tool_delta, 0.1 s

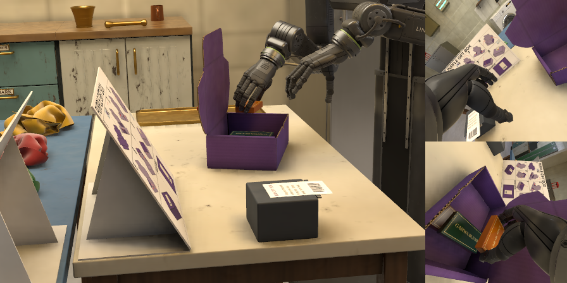R 87 378 1770, -40 90 17, -39 1 -92, 70, tips 13 0 104, 18 82 105, 4 83 105, -10 78 102, -24 78 91. L 196 296 1464, -17 99 -2, 98 17 10, 70, tips 12 2 104, 17 -81 105, 3 -81 106, -10 -81 102, -23 -81 89. Base. Camera 497, -1 26 97, 100 3 0

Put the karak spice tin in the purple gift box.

R512556496494500489485t501524499i500485501m500493500r500497500l500500500 L500500500500500500501t500500500i500500500m500500500r500500500l500501501 B500500500
